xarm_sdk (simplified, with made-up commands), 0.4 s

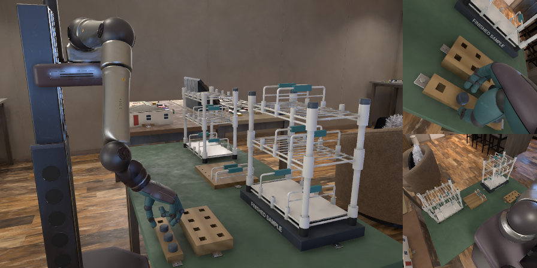R 229 -502 44, 0 0 -100, 100 -3 0, 36, tips 15 21 124, 24 72 125, 6 72 125, -10 40 66, -22 39 60. Base. Camera 83 -1282 481, 31 92 -23, 95 -32 -1
arm.set_servo_cartesian([228.8, -502.2, 44.0, -180.0, -0.1, 88.4])
arm.set_gripper_position(315)
arm.move_thumb(14.8, 21.4, 124.3)
arm.move_index(23.7, 71.9, 125.5)
arm.move_middle(6.3, 72.0, 124.9)
arm.move_ring(-9.9, 40.1, 66.3)
arm.move_little(-21.6, 38.9, 60.1)
base.move(0.0, 0.0, 0.0)

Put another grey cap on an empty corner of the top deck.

arm.set_servo_cartesian([230.1, -500.2, 41.9, -179.9, -0.1, 88.5])
arm.set_gripper_position(293)
arm.move_thumb(14.9, 23.9, 124.4)
arm.move_index(23.7, 69.4, 125.5)
arm.move_middle(6.3, 69.9, 124.8)
arm.move_ring(-9.9, 40.2, 66.9)
arm.move_little(-21.2, 39.1, 60.4)
base.move(-0.1, -0.1, 0.0)
